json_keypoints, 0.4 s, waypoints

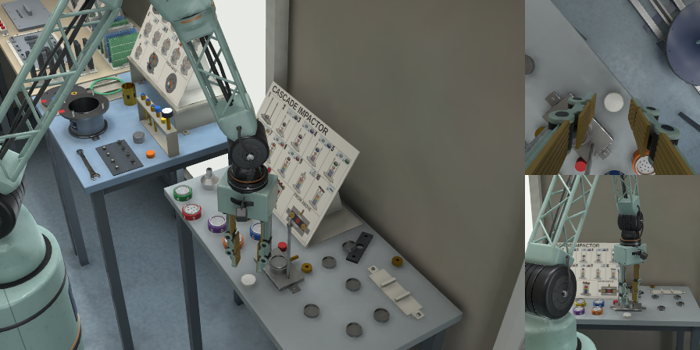R 532 -235 947, -1 0 -100, -67 74 1, 50. Camera 6 -1200 2047, 40 68 -61, 86 -51 0
{"arm": {"points": [533.9, -234.7, 1066.7, 556.0, -261.1, 946.5, 508.9, -208.8, 946.9]}}

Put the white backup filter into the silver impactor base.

{"arm": {"points": [538.9, -223.7, 1014.4, 561.6, -249.6, 894.2, 514.7, -197.2, 894.6]}}
